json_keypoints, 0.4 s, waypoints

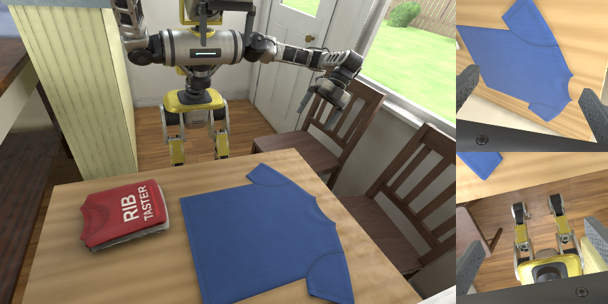R 341 -11 1221, 0 0 -100, 0 -100 0, 110. L 431 299 997, 25 -54 -81, 38 82 -43, 110. Base. Camera 972 -241 1395, -71 31 -64, 33 94 9
{"right": {"points": [341.1, -11.3, 1340.7, 341.2, 53.7, 1220.7, 341.1, -76.3, 1220.7]}, "left": {"points": [400.6, 362.9, 1093.3, 455.3, 351.9, 968.8, 406.1, 245.2, 1024.4]}, "base": [0.0, 0.0, 0.000]}

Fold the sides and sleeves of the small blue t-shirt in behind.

{"right": {"points": [341.0, -11.2, 1340.8, 341.1, 53.9, 1220.8, 341.0, -76.1, 1220.7]}, "left": {"points": [420.3, 259.8, 1054.5, 474.8, 242.3, 930.6, 378.8, 163.0, 967.7]}, "base": [-0.3, 0.0, 0.000]}
